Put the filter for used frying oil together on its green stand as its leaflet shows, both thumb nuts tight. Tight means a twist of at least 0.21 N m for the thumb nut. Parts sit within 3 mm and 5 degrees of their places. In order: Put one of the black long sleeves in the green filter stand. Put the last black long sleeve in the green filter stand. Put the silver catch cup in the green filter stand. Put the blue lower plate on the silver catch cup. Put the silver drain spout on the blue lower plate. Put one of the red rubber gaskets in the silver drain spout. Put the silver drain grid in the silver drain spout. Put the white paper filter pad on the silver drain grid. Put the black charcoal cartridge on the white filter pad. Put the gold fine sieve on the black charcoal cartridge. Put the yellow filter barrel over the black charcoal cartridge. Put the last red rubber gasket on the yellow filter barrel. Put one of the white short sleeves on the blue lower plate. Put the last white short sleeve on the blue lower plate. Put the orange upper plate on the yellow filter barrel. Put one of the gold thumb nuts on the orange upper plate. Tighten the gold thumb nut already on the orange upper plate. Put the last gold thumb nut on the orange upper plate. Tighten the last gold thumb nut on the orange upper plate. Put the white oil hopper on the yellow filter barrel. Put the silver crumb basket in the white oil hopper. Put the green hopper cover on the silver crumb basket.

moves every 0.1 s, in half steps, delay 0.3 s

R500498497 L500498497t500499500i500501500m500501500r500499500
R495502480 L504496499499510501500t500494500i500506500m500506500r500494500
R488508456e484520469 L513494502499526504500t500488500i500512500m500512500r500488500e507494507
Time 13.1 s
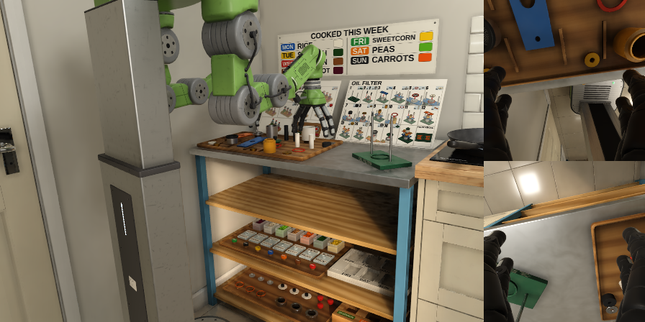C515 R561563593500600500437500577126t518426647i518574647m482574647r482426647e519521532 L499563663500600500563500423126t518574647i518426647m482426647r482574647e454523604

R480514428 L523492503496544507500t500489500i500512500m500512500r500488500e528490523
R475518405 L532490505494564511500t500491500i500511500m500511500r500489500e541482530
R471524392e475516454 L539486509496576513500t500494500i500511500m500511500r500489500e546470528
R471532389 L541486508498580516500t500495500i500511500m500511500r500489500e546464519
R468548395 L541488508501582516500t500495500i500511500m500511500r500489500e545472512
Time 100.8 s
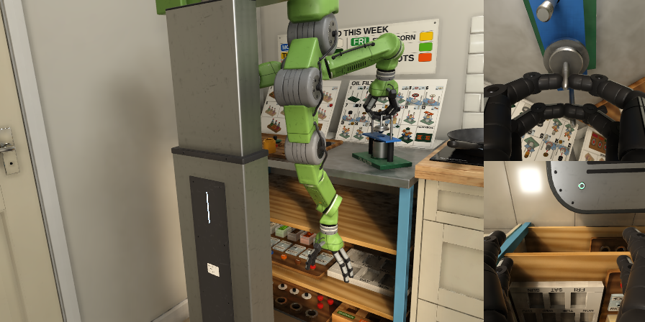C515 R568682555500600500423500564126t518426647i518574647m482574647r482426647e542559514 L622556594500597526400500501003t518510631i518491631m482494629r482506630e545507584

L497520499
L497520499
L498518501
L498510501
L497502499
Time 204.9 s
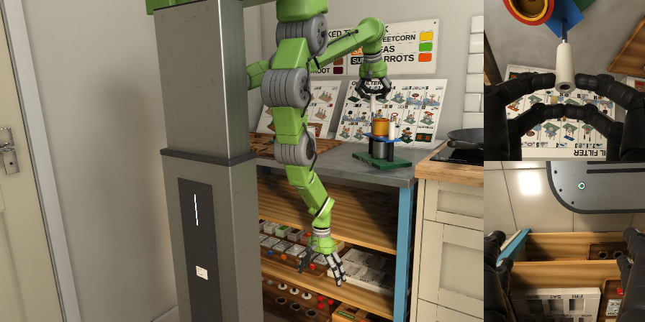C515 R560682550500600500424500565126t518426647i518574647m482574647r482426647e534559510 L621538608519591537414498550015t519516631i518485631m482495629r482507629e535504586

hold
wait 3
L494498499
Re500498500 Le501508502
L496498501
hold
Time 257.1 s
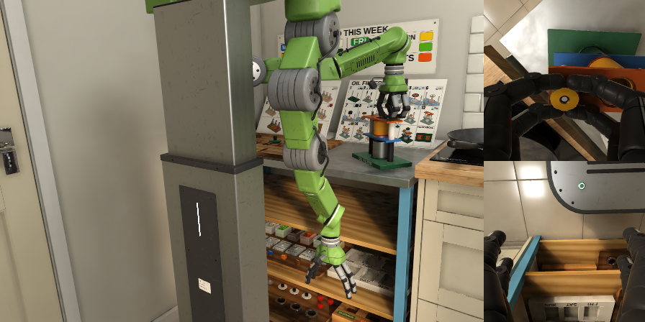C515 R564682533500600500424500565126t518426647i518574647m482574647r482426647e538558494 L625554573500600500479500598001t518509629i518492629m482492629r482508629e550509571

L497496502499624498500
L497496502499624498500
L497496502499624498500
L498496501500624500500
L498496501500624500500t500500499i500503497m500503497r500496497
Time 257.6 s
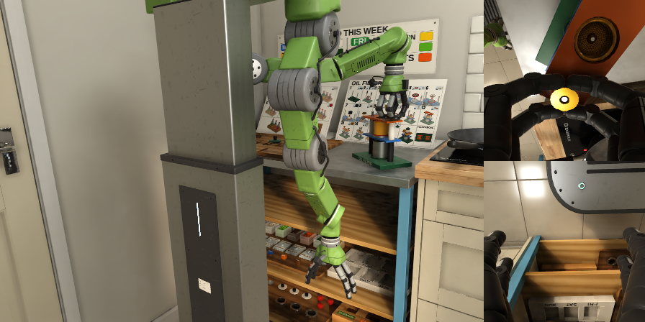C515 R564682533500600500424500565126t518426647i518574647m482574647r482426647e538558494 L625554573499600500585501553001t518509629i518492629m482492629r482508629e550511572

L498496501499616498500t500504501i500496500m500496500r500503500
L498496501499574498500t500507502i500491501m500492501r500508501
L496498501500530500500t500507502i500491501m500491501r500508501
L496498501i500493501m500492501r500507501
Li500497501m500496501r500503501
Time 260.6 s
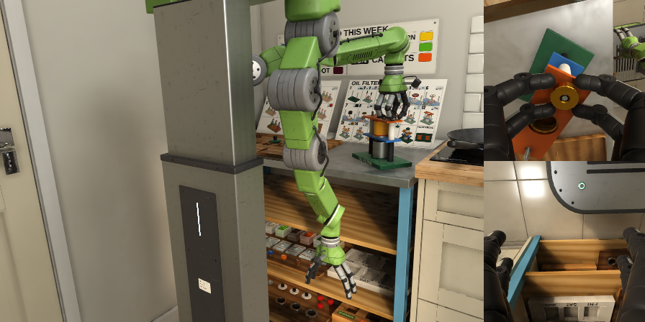C515 R564682533500600500424500565126t518426647i518574647m482574647r482426647e538558494 L625554574499600500428500431018t518517631i518483631m482483630r482517631e548493572

L497498499502376499500t500496500i500505500m500505500r500495500
L497498499500386500500t500502500i500505500m500505500r500499500
L497498499500426500500i500505500m500505500r500501500
L497498499500470500500i500505500m500499500
Li500506500m500499500
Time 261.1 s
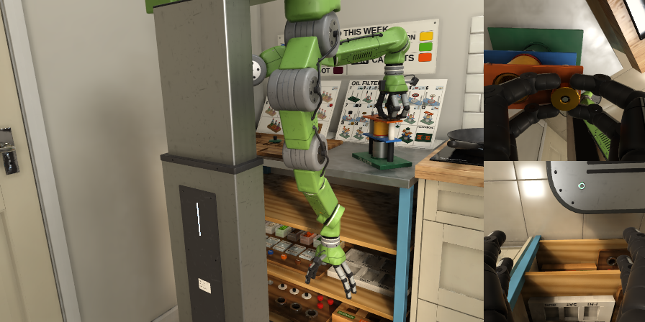C515 R564682533500600500424500565126t518426647i518574647m482574647r482426647e538558494 L625554574500600500520500402008t518513631i518488631m482487630r482512631e548493572

Lt500497499i500504498m500504498r500495498
Lt500494497i500507495m500509496r500491496
Lt500492496i500509493m500512494r500488494
L497498499500516500500i500509493e503514501
L497496499500560500500t500494498i500510494m500510495r500490495
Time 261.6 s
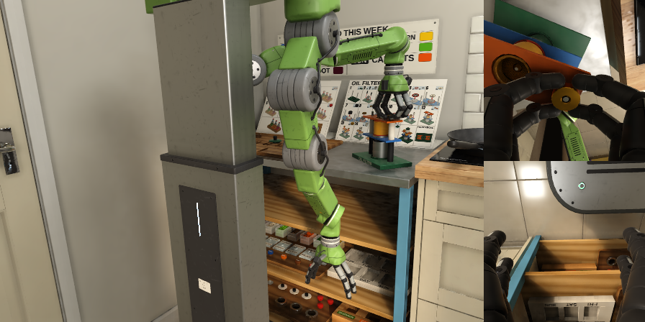C515 R564682533500600500424500565126t518426647i518574647m482574647r482426647e538558494 L625554574500600500551500414005t518514630i518493631m482490630r482511631e548493572

L497496499500602500500
L499496498499622498500
L497496499499624498500t500496498i500509495
L496496498500626500500
L496498498500624500500
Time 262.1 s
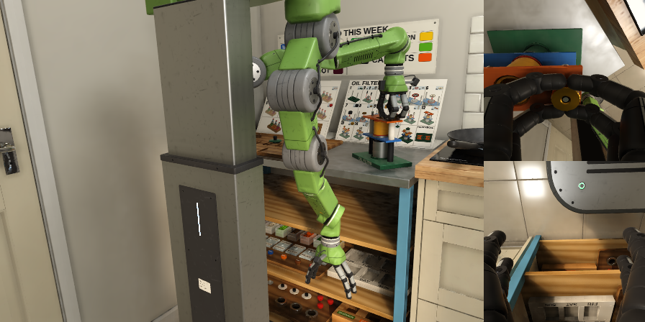C515 R564682533500600500424500565126t518426647i518574647m482574647r482426647e538558493 L625554574499600500504500400000t518510629i518494630m482493630r482509630e548496572

L496498498500624500500
L494498499499624498500
L494498499500624500500
L496498501500624500500
L496498501500624500500
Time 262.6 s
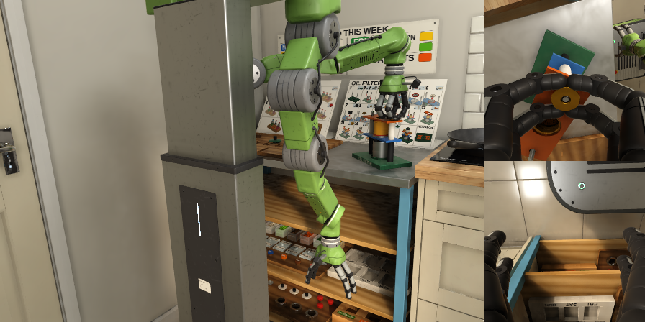C515 R564682533500600500424500565126t518426647i518574647m482574647r482426647e538558493 L625554574500600500412500453000t518510629i518494630m482493630r482509630e548502571

L494498502498624501500
L494498502500624500500
L496498501500624500500
L495498503500624500500
L495496503500626500500
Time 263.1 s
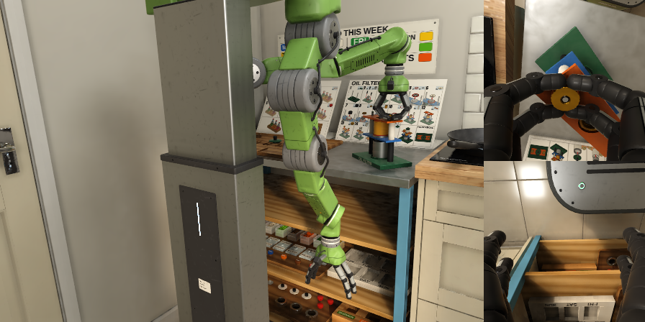C515 R564682533500600500424500565126t518426647i518574647m482574647r482426647e538558493 L625554573499600500419500558000t518509629i518494630m482493630r482508630e549506571

L497498502500624500500
L497498502500624500500
L497496502497624499500
L498498504497624499500
L497498502500624500500
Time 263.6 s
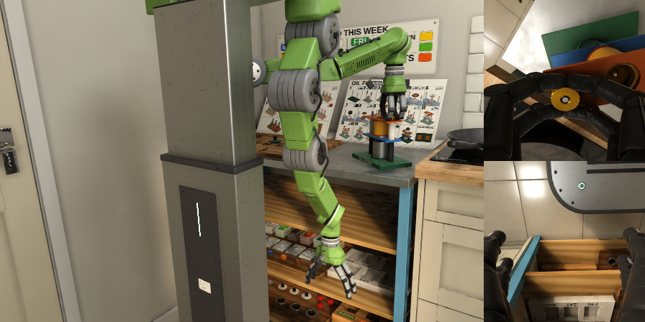C515 R564682533500600500424500565126t518426647i518574647m482574647r482426647e538558493 L625555573499600500516500599000t518509629i518494630m482493630r482508630e550509571

L497498502502624499500
L499498503500624500500
L498498501499624498500t500498498i500506497m500506496r500494496
L498498501499624498500t500500499i500502499m500502499r500498499
L498498501500610500500t500501500i500499500m500499500r500501500
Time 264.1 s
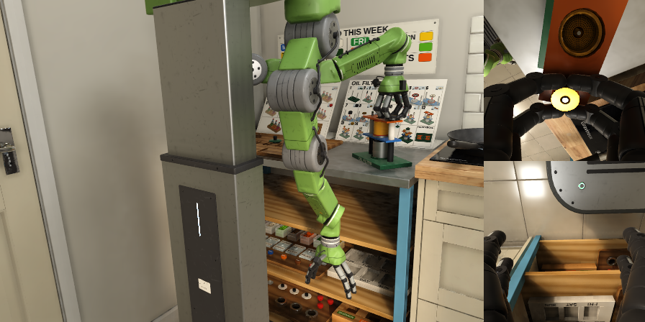C515 R564682533500600500424500565126t518426647i518574647m482574647r482426647e538558493 L625555573499600500592501539000t518509629i518494630m482493630r482508630e550512571

L498498501500566500500t500501500i500499500m500499500r500501500
Lt500502500i500499500m500498500r500501500
Lt500503500i500498499m500498499r500502499
Lt500508501i500492499m500492500r500507500
Li500490499m500491500r500508500
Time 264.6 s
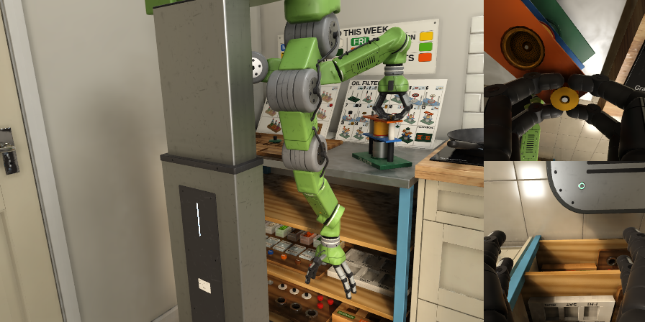C515 R564682533500600500424500565126t518426647i518574647m482574647r482426647e538558493 L625554574500600500585500448003t519511629i518491631m482491630r482510630e551513572

L497498499500494500500t500503501i500491500m500491501r500507501
L497498499500456500500i500497500m500496500r500503500
L496498498500408500500m500500501r500499500
L494498499500382500500i500502500m500502500r500499500
L494498499500376500500r500499500
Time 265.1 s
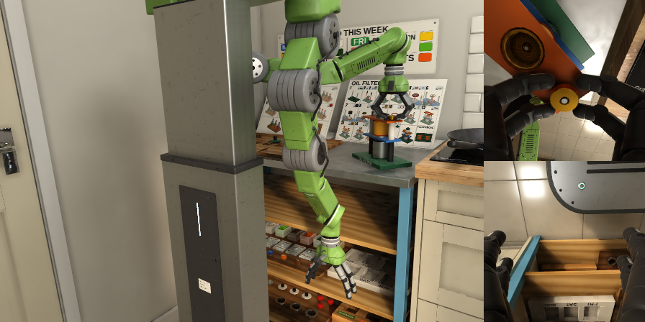C515 R564682533500600500424500565126t518426647i518574647m482574647r482426647e538558493 L625555574500600500587500451020t519518630i518481630m482482630r482518630e551513572

L496498501500376500500
L497498499500376500500
L497498499500376500500
L497498499500376500500e500488500
L497498499500376500500
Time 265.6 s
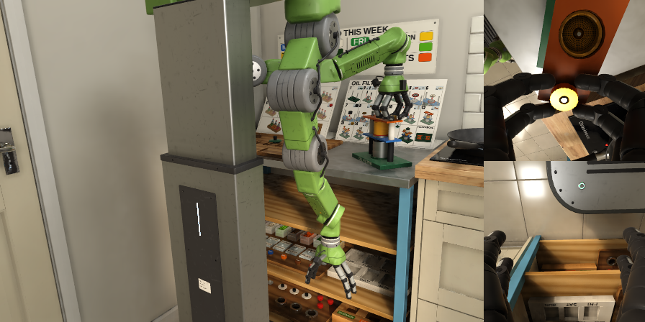C515 R564682533500600500424500565126t518426647i518574647m482574647r482426647e538558493 L625554574500600500586500551018t519517631i518483630m482483631r482517630e550511572

L496498501501376502500
L496498501501376502500
L497498499500376500500e498486501
L497498499500376500500
L496498501500376500500
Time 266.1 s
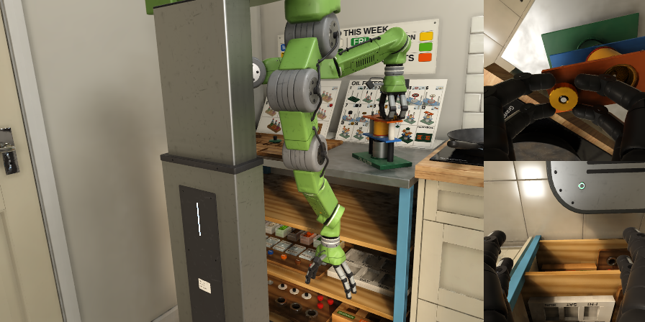C515 R564682533500600500424500565126t518426647i518574647m482574647r482426647e538558493 L625555574499600500503500600018t519517631i518483630m482483631r482517630e549507572

L496496501502376499500
L496498501502376499500e497484499
L497498499500376500500e500492500
L497500499500376500500e503500501
L497500499500376500500e502502499
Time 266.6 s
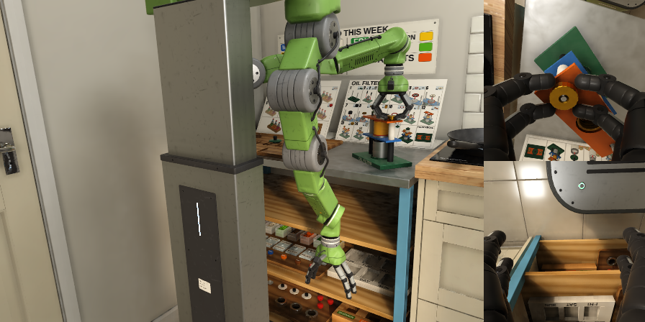C515 R564682533500600500424500565126t518426647i518574647m482574647r482426647e538558493 L625554574499600500407500536018t519517631i518483630m482483631r482517630e548502572

L497496499502376499500e500500500
L497496499502376499500e500500500
L494498499500376500500t500498500i500502500m500502500r500498500e500500500
L496500501500376500500t500495500i500504500m500505500r500495500e501500502
L497498499500376500500e500498500
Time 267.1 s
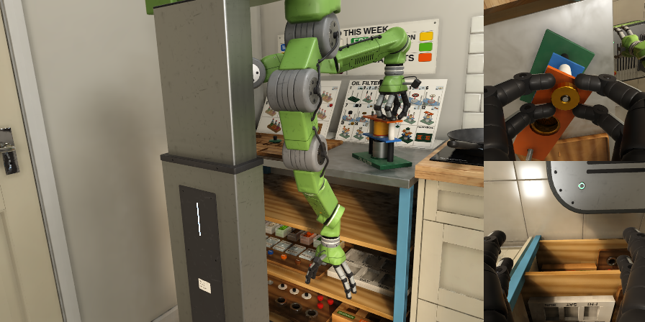C515 R564682533500600500424500565126t518426647i518574647m482574647r482426647e538558493 L625554574500600500426500433018t519517631i518483630m482483631r482517630e548501572

L497498499500376500500t500496500i500504500m500505500r500495500e500498500
L497498499502382499500t500497500i500504500m500505500r500495500
L496498501502420499500t500497500i500504501m500505500r500501500
L497498499500466500500t500502500i500504501m500499500r500501500
Li500505500
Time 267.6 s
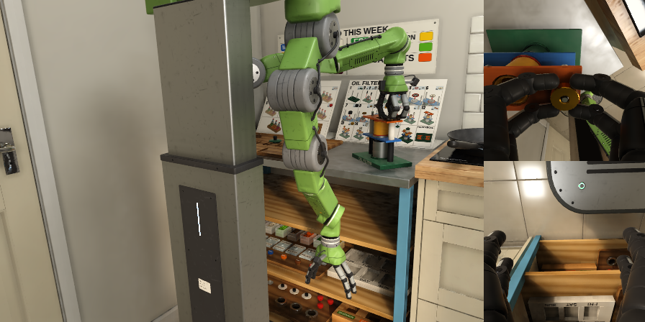C515 R564682533500600500424500565126t518426647i518574647m482574647r482426647e538558493 L625554574500600499527500404009t519512631i518487630m482488631r482512631e548501572

Li500506499m500498499
L497498499500506500500t500498499i500502498m500504498r500498499
L497498499500546500500t500494498i500505496m500508497r500494497
L497498499500592500500t500492496i500508494m500511495r500490495e503520501
L496498498499618498500i500509494m500510494r500490494
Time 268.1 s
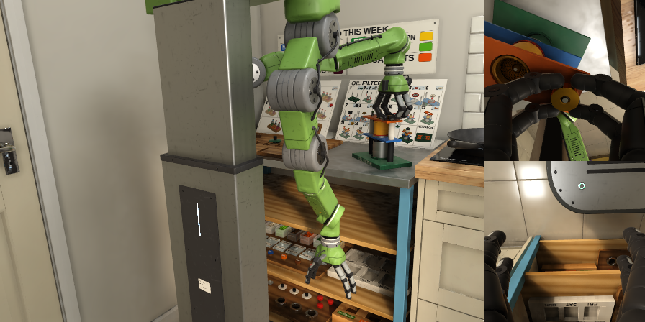C515 R564682533500600500424500565126t518426647i518574647m482574647r482426647e538558493 L625555574499600500551500414005t519513631i518492631m482488631r482513631e548499572

L496498498499624498500m500509495r500491495
L497496499500626500500
L494496499500624500500
L494496499500624500500m500507496
L496496501499624498500
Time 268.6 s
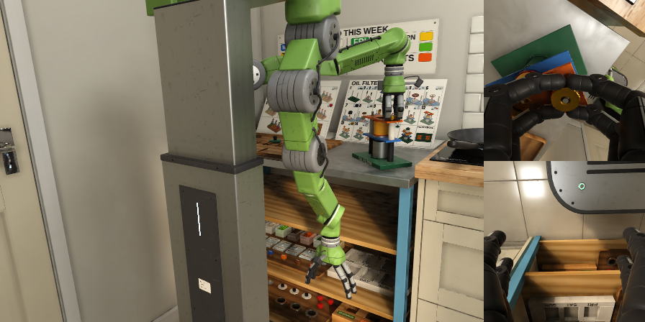C515 R564682533500600500424500565126t518426647i518574647m482574647r482426647e537558493 L625555574500600500466500406000t519509629i518493629m482493629r482510629e548504572

L496496501499624498500
L496496501500624500500
L496496501500624500500
L496496501500624500500
L494496502500624500500
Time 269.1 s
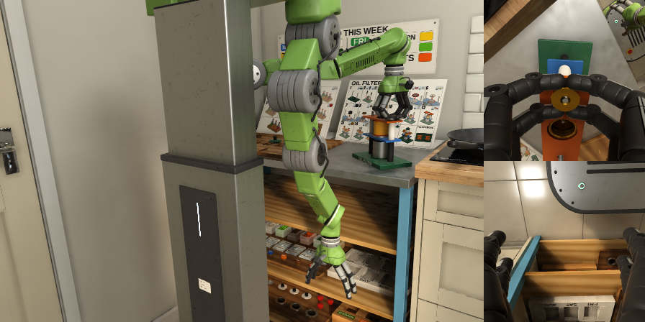C515 R564682533500600500424500565126t518426647i518574647m482574647r482426647e538558493 L625555574500600500401500489000t519509629i518493629m482493629r482510629e549508572

L494496502500626500500
L497496502498624501500
L497496502498624501500
L497496502499624498500
L497496502499624498500
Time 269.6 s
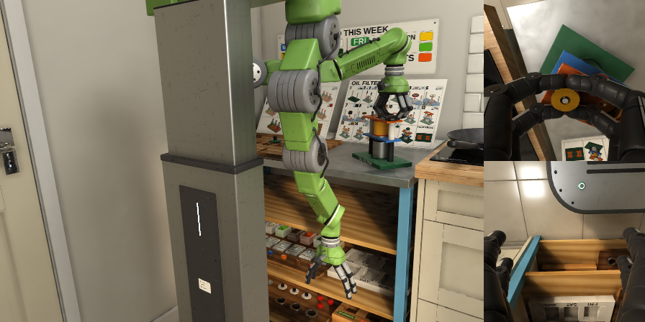C515 R564682533500600500424500565126t518426647i518574647m482574647r482426647e538558493 L625555573500600500437500578000t519509629i518493629m482493629r482510629e550511571

L497496502500624500500
L497496502500624500500
L497496502499624498500
L497496502499624498500
L498496501500624500500
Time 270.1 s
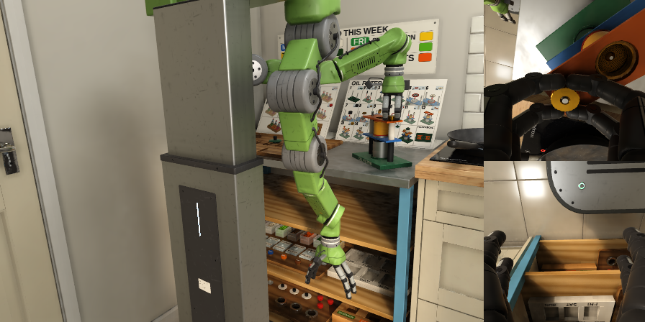C515 R564682533500600500424500565126t518426647i518574647m482574647r482426647e538558493 L625555573499600500552500585000t519509629i518493629m482493629r482509629e550512571

L498496501500624500500
L498496501500624500500t500499499i500505497m500504498r500496498
L498496501499618498500t500504501i500497500m500496500r500502500
L498496501499580498500t500508502i500491501m500491501r500507501
Lt500508502i500490501m500491501r500507501
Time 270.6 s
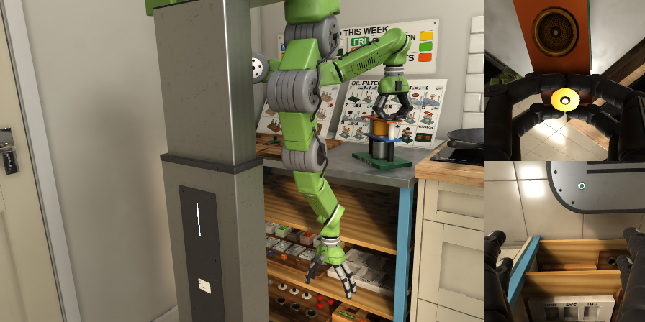C515 R564682533500600500424500565126t518426647i518574647m482574647r482426647e538558493 L625555574499600500600501491000t519509629i518493629m482493629r482509629e551514572

L497498499500506500500t500506501i500491500m500492501r500507501
Lt500502500i500496500m500495501r500503501
Li500499500m500499500
Lt500499500r500499500
Li500501500m500501500
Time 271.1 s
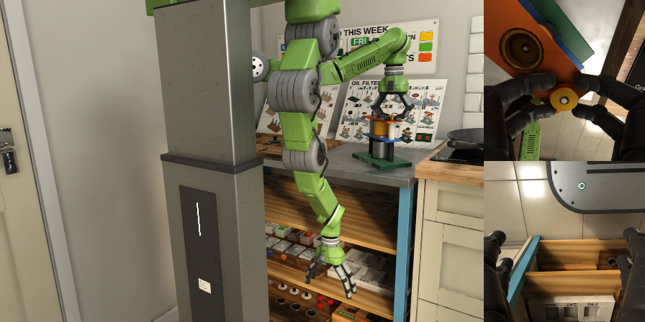C515 R564682533500600500424500565126t518426647i518574647m482574647r482426647e538558493 L625555574500600500585500447019t519518631i518483630m482483630r482517630e551514572

L496498501
L494500502
hold
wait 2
L497498499500450500500
L497498499500400500500
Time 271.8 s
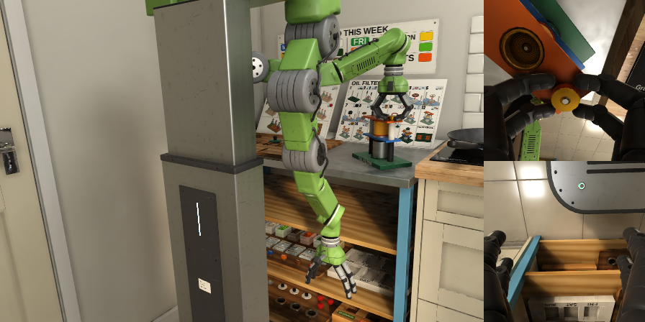C515 R564682533500600500424500565126t518426647i518574647m482574647r482426647e538558493 L625555574500600500585500447018t519517631i518483630m482483630r482517631e551514572

L497498499501378502500
L496498498501376502500
L494498499500376500500
L496498501502376499500
L496498501500376500500
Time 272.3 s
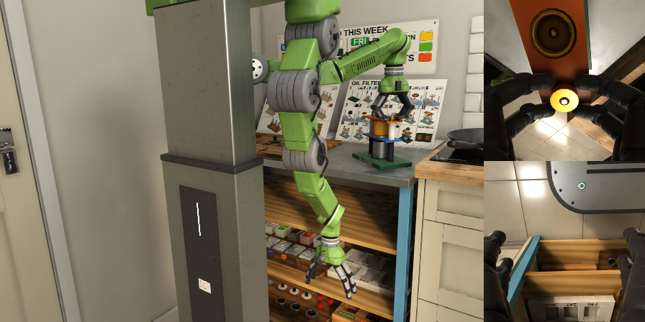C515 R564682533500600500424500565126t518426647i518574647m482574647r482426647e538558493 L625555574499600500600501500018t519517631i518483630m482483630r482517631e551513572

L497498499500376500500
L497498499500376500500
L497498499500376500500
L496498501501376502500
L496498501501376502500
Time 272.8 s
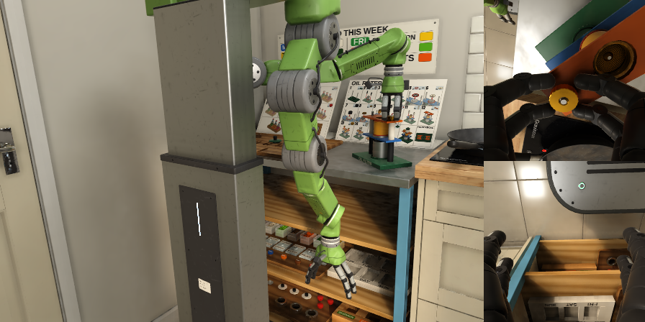C515 R564682533500600500424500565126t518426647i518574647m482574647r482426647e538558493 L625555574500600500544500590018t519517631i518483630m482483630r482517631e550511572

L497498499500376500500
L497498499502376499500
L497498499502376499500
L496498498500376500500
L494498499500376500500
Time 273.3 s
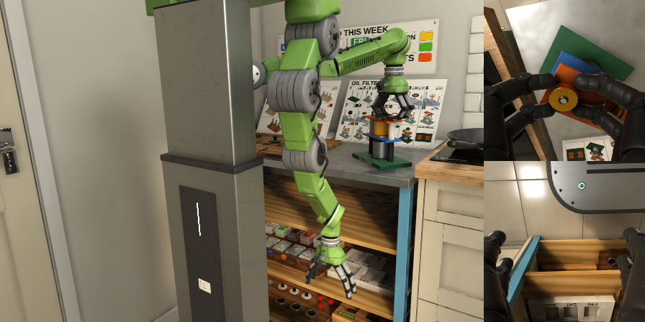C515 R564682533500600500424500565126t518426647i518574647m482574647r482426647e538558493 L625555574499600500430500571018t519517631i518483630m482483630r482517630e549505572

L496498501500376500500
L497498499502376499500
L497498499502376499500
L497498499500376500500
L497496499500376500500t500498500i500502500m500503500r500497500
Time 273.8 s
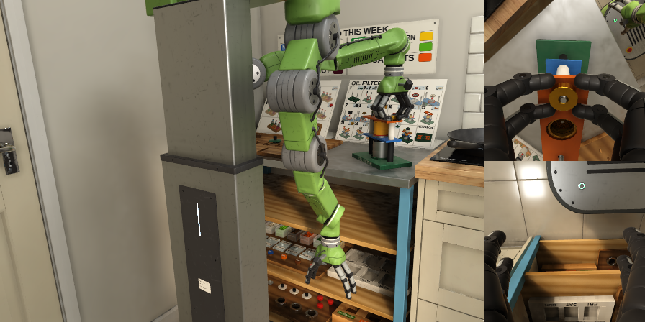C515 R564682533500600500424500565126t518426647i518574647m482574647r482426647e538558493 L625555574499600500405499469018t519517631i518483630m482483630r482517630e548497572

L496498501500376500500t500496500i500505500m500505500r500495500
L496498501502378499500t500496500m500505500
L496500501502376499500t500496500i500505500m500505500r500495500
L497498499502384499500t500501500i500505500m500505500r500495500
L497498499500426500500i500505500m500505500r500495500
